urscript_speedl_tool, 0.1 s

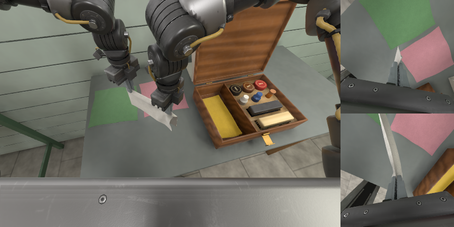R -6 386 264, 0 100 0, 56 0 83, 2. L -162 387 369, -1 100 0, 55 0 83, 2. Base. Head 0 57. Camera 584, 0 84 54, 100 0 0

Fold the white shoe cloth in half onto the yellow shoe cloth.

speedl(in_tool([0.083, -0.049, -0.029, 0.00, 0.00, 0.46]), a=5) # right
rq_move(251) # right
speedl(in_tool([0.082, 0.041, -0.028, 0.00, -0.01, 0.45]), a=5) # left
rq_move(251) # left
set_base([0.000, 0.000, 0.00])
set_head([0.00, 0.00])
